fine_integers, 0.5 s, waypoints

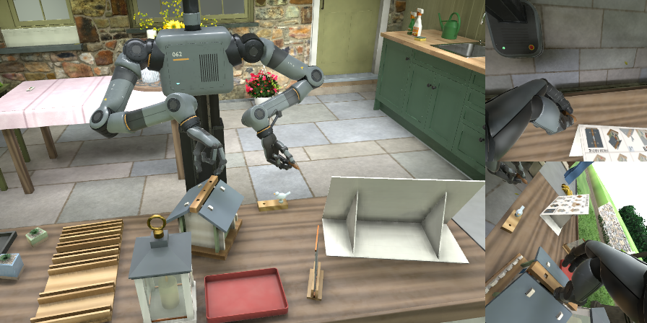R 538 2 1068, 30 -16 -94, 42 91 -1, 44, tips 17 16 124, 26 77 124, 6 77 125, -13 40 67. L 370 318 967, 73 59 -34, 33 13 93, 2, tips 16 -37 123, 24 -56 125, 6 -55 124, -13 -42 57. Base. Camera 1574 -22 1640, -87 11 -47, 15 99 -3
53820,212,106763,6007,27376,-1260,4397,1722,1649,12371,2631,7718,12439,560,7675,12471,-1310,4018,6661,36960,31793,96683,10888,19914,14660,195,1650,-3716,12333,2427,-5585,12484,560,-5536,12443,-1350,-4225,5684,0,0,0

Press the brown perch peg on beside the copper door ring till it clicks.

53648,458,106451,5911,27366,-1205,4403,1727,1625,12371,2618,7724,12436,560,7663,12466,-1311,4018,6704,38947,28196,98529,15604,13471,17110,0,1980,-6189,11290,2330,-4117,11885,560,-4346,11839,-1326,-4146,5729,-3,0,-5
